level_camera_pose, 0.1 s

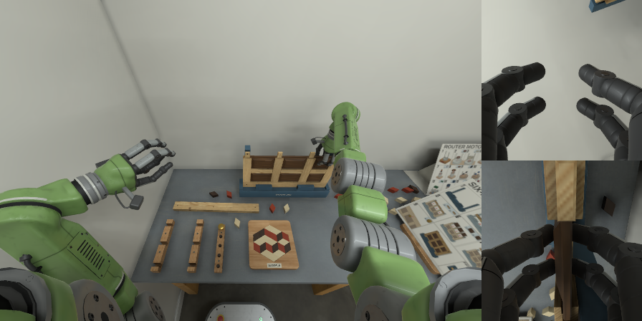R 393 572 562, 0 100 0, 1 0 100, 7, tips 18 -11 146, 18 12 146, -18 12 146, -18 -11 146. L -206 310 325, 55 23 80, -40 92 1, 29, tips 18 23 147, 18 -23 147, -18 -23 147, -18 23 147. Base. Head 0 45. Camera 831, 0 71 71, 100 0 0
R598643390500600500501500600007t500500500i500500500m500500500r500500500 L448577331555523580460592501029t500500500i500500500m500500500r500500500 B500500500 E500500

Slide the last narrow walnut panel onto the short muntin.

R598643390500600500500500600004t500499500i500501500m500501500r500499500 L449577331555523580460592501029m500499500r500501500
